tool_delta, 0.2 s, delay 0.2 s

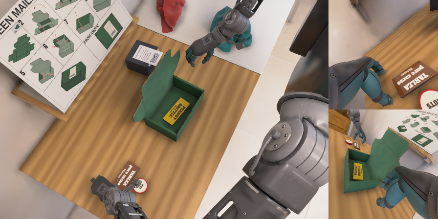R 100 1000 677, -14 99 -2, -95 -14 -27, 31, tips 15 24 124, 21 70 125, 4 70 125, -13 70 122. L -250 1101 193, -3 100 2, 82 3 -57, 69, tips 15 -4 125, 23 -88 125, 6 -88 125, -10 -40 66. Base. Camera 1138, -4 91 42, 100 4 0

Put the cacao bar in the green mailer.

R500500500500500500499t500499500i500500500m500500500r500500500 L540503492500500499499t500499500i500500500m500500500r500500500
